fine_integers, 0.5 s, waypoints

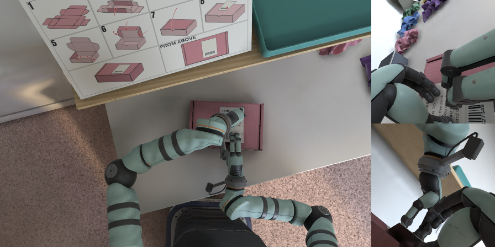R 498 -20 101, 90 2 -44, 44 -5 90, 30, tips 12 14 104, 18 56 105, 4 56 105. L 556 -21 83, 0 1 -100, -63 77 1, 31, tips 12 -17 105, 18 -61 105, 4 -61 105. Base. Camera 438 121 1184, 9 0 -100, 3 -100 0
49753,-2036,10131,15752,15159,10123,2964,1221,1415,10363,1798,5646,10504,391,5632,10502,55564,-2121,8316,-10586,29561,94,3103,1196,-1697,10470,1788,-6052,10492,360,-6069,10483,0,0,0

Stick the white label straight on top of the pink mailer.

47822,-2015,10200,15774,15168,10118,2491,1395,1940,10467,1809,5636,10506,304,5628,10501,55593,-2036,7370,-10586,29563,101,3033,1507,-2000,10471,1825,-6286,10534,355,-6262,10582,28,-17,-2
